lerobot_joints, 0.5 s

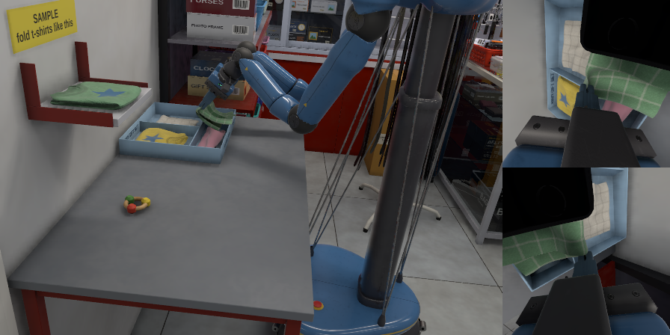R joints -8 16 108 3 -87 -91, 627 -127 937, 58 13 -80, 79 14 60, 2. L joints -31 22 99 -21 -90 -56, 607 -6 937, 59 7 -80, -79 -13 -60, 2. Torso joints 646. Base. Camera 78 1465 1443, 20 -88 -43, -97 -25 7
{"right_j1.pos": -8.1, "right_j2.pos": 16.1, "right_j3.pos": 107.5, "right_j4.pos": 2.7, "right_j5.pos": -87.1, "right_j6.pos": -91.4, "right_grip.pos": 2, "left_j1.pos": -31.1, "left_j2.pos": 21.7, "left_j3.pos": 99.0, "left_j4.pos": -21.5, "left_j5.pos": -90.1, "left_j6.pos": -56.0, "left_grip.pos": 2, "t1.pos": 645.6, "forward.pos": 0.0, "left.pos": 0.0, "turn_left.pos": 0.0}

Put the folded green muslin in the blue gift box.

{"right_j1.pos": -8.3, "right_j2.pos": 24.2, "right_j3.pos": 91.8, "right_j4.pos": 2.5, "right_j5.pos": -82.4, "right_j6.pos": -91.5, "right_grip.pos": 0, "left_j1.pos": -26.3, "left_j2.pos": 28.0, "left_j3.pos": 85.6, "left_j4.pos": -17.3, "left_j5.pos": -84.1, "left_j6.pos": -57.8, "left_grip.pos": 0, "t1.pos": 645.6, "forward.pos": 0.0, "left.pos": 0.2, "turn_left.pos": 0.0}
